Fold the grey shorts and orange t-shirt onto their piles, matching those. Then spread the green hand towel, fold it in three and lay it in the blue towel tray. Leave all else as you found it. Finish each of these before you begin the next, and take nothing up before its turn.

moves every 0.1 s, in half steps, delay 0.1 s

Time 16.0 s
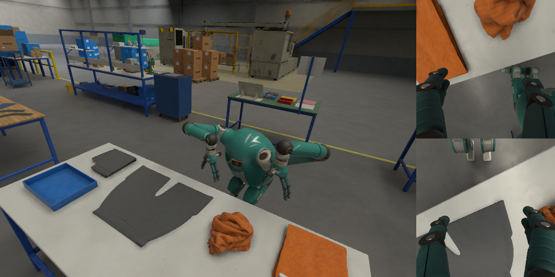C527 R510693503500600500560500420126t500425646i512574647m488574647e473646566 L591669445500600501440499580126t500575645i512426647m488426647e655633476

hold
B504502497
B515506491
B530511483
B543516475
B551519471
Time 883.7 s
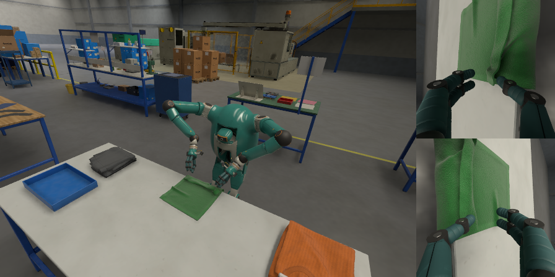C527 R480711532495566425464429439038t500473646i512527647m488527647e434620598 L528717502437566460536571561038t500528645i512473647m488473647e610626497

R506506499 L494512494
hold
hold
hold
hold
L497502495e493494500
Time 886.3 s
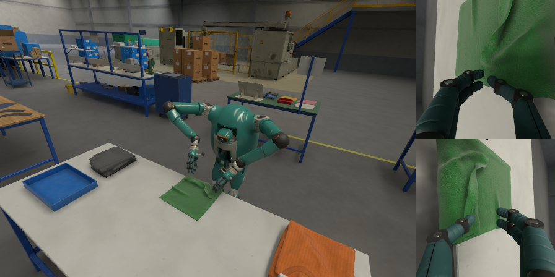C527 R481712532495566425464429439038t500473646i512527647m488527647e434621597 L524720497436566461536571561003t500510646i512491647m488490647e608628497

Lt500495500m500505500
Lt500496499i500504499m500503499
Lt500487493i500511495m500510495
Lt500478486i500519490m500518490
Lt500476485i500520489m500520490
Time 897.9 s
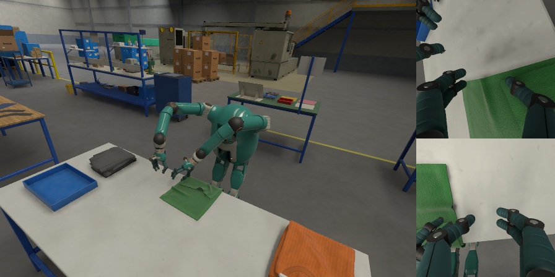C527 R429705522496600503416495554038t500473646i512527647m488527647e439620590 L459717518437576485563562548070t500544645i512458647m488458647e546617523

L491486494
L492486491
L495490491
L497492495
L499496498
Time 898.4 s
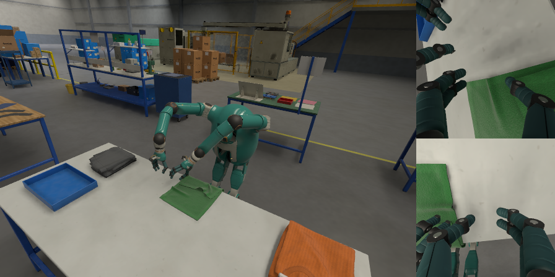C527 R429705522496600503416495554038t500473646i512527647m488527647e439620590 L458714516437576485562562548070t500544645i512458647m488458647e545614525

L499498498
hold
hold
B501500500
B510499500
B524499501
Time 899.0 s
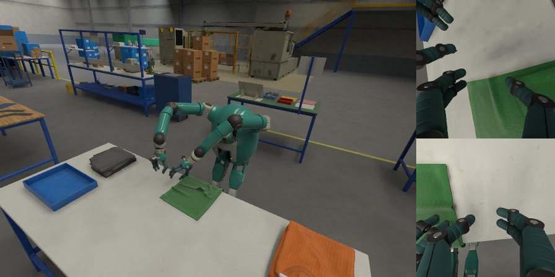C527 R429704521495600502416495554038t500473646i512527647m488527647e438620588 L457713515437576484562562547070t500544645i512458647m488458647e544614524

B538498501
B543498501
B539498501
B526498501
hold
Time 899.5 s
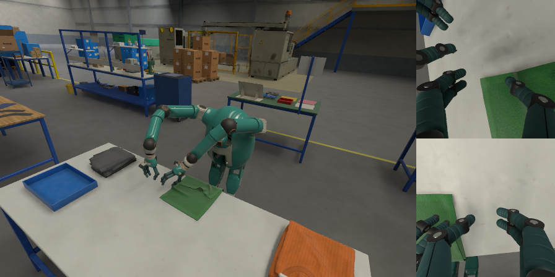C527 R417705503496600503416495554038t500473646i512527647m488527647e428620572 L446714497437576485562561548070t500544645i512458647m488458647e533614508

hold
hold
hold
hold
hold
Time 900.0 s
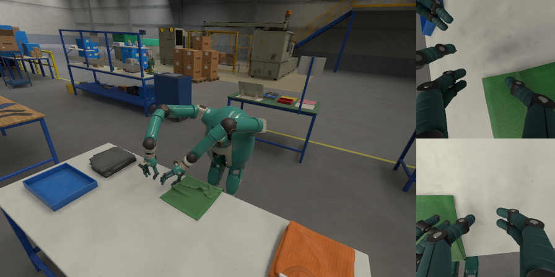C527 R418705504496600503416495554038t500473646i512527647m488527647e428620572 L446714498437576484562562548070t500544645i512458647m488458647e533614508

hold
hold
hold
hold
R502500499500494500500 L505498497501498497500t500499500i500501500m500501500
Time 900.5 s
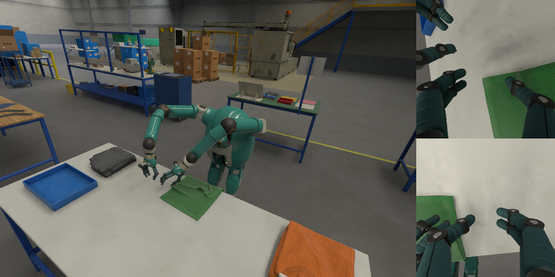C527 R418705504496600503416495554038t500473646i512527647m488527647e428620572 L446713498437576484562562548070t500544645i512458647m488458647e533614508

R503500498500488500500i500499500m500499500 L514494492502496496500t500497500i500503500m500503500
R505502497500482500500 L521492488503496493500t500492499i500505499m500505499
R510504497500476500500 L526494482504496491500t500497500i500503500m500503500
R511504496500472500500 L530492480504494488500t500495500i500504500m500504500
R510504494500472500500 L532492479506492487500t500485498i500513499m500513499
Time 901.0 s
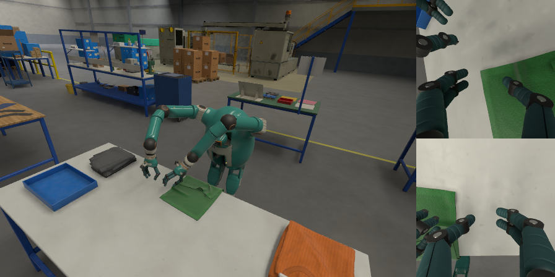C527 R420705503495600502407495537037t500473646i512526647m488527647e428620572 L452712494443581484564556553061t500539645i512462647m488462647e533608512

R507502496500482500500 L520494486t500495500i500503500m500503500
Lt500502500i500499500m500499500
Lt500508501
L500500500e505502492
R500500500 Le510504485
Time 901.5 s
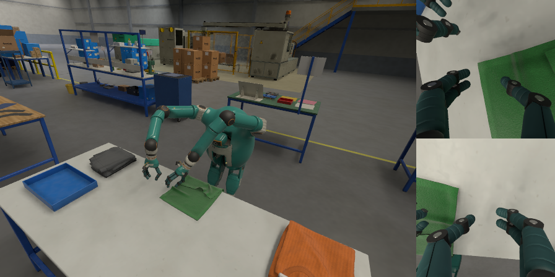C527 R420705503495600502405495530037t500473646i512526647m488526647e428621572 L455711492446583484565553555056t500537645i512464647m488464647e532605515

Le514506480
Le518510473
L501500497e527518460
L501500497500498500500e534528452
Le539534449
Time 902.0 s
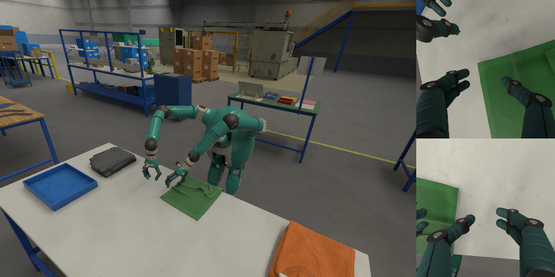C527 R420705503495600502405495530037t500473646i512526647m488526647e428621572 L455711493446583484565552555057t500538645i512464647m488464647e538609506

Le539540449
L501502497e538546451
Le539550456
R500496500500498500500 L501496495t500497500i500502500m500502500e535546465
R506502499500486500500 L515496486502496496500t500494499i500505499m500505499e528526476
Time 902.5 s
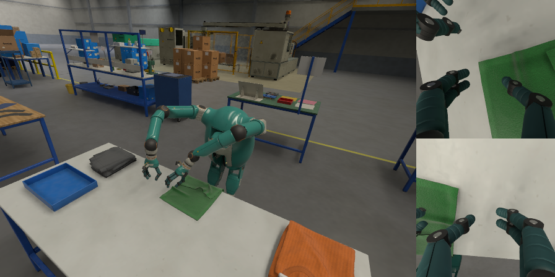C527 R421705503495600502405495529037t500473646i512526647m488526647e428621572 L455711493447583484565552555057t500537645i512464647m488464647e548621494

R510506494500474500500t500501500m500499500 L529494478504492491500t500497500i500503500m500503500
R514508492500470500500 L534494475504492488500t500495500i500504500m500504500
R515508493500468500500i500499500 L535496472506492487500t500486497i500511498m500511498
R515506491500468500500 L534496470506492487500t500496500i500505500m500504500
R515504491500468500500m500499500 L535498469506492487500t500493499i500506499m500506499
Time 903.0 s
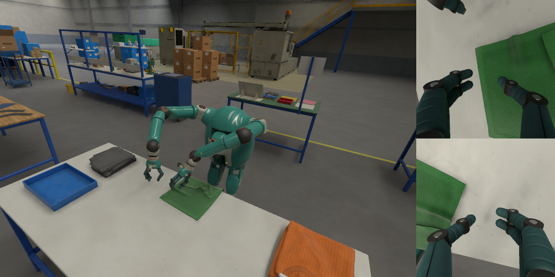C527 R424707501495600500400495502035t500473646i512526647m488526647e429622571 L464710486457589485566543562035t500525644i512473645m488473645e554620491

R516506492500468500500e505498492 L535500472506492487500t500501502i500500501m500500501
R516508492500468500500 L536498471506490487500t500495500i500503500m500503500
R517506490498468501500 L535500469506490487500t500487496i500510498m500510498
R517504490498468501500 L535498465504492488500t500498500i500501500m500501500e513498494
R519506489500468500500 L537502464506492487500t500505501i500499501m500499501e511500496
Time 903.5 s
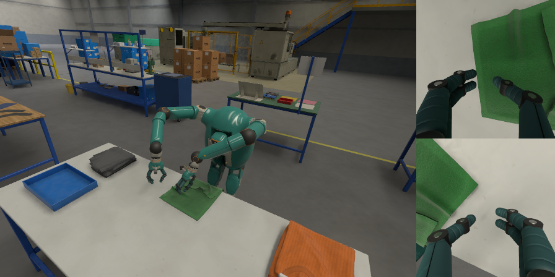C527 R429709498495600498404494472035t500473646i512526647m488525647e430623569 L474710478469594487565531570021t500517643i512479645m488479645e559620488

R521508488500468500500 L537502461506492487500t500509503
R521508488500470500500 L539506460506492487500
R522506487500468500500 L538506458505492485500
R522506487500468500500 L537506457505490485500i500499500
R523508488500468500500 L535510458504490488500
